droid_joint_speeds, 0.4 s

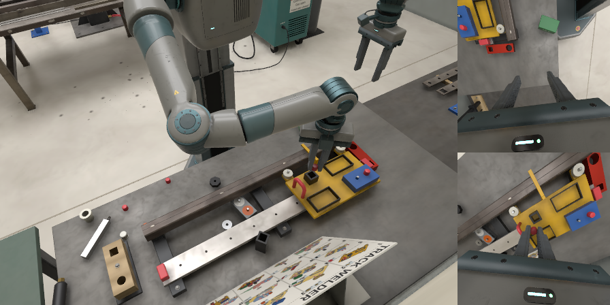R joints 66 13 -75 91 -113 99 -65, 589 9 159, -2 0 -100, 67 74 -1, 17. L joints 88 73 -93 134 86 -87 149, 424 362 258, 0 0 -100, -100 3 0, 69. Torso joints 830. Base. Camera 926 -448 835, -58 30 -76, 51 86 -5

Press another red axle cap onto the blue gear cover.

[0.15, -0.55, -0.02, -0.89, -0.04, -0.15, -0.08, 1.00, 0.00, 0.00, 0.00, 0.00, 0.00, 0.00, 0.00, 0.46, 0.000, 0.000, 0.000, 0.000]
